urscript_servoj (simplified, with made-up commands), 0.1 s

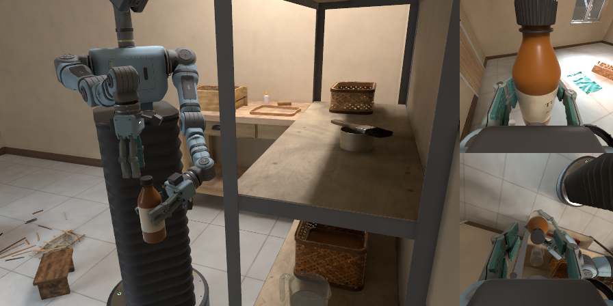R joints 75 -16 34 -4 -109 130, 547 -71 1129, 0 1 -100, -90 43 0, 65. L joints 39 -7 33 77 -56 -101, 557 -55 990, 40 -88 -26, -91 -42 0, 60. Torso joints 487. Camera 1443 -146 1454, -88 34 -33, 37 93 -4
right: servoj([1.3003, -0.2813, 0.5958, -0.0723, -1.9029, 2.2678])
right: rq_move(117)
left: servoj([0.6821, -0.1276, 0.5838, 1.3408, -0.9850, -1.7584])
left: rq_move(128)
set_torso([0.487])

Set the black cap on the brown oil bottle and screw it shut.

right: servoj([1.3052, -0.2794, 0.6043, -0.0696, -1.9164, 2.2663])
left: servoj([0.7384, -0.0619, 0.5972, 1.3501, -1.0480, -1.6940])
left: rq_move(147)
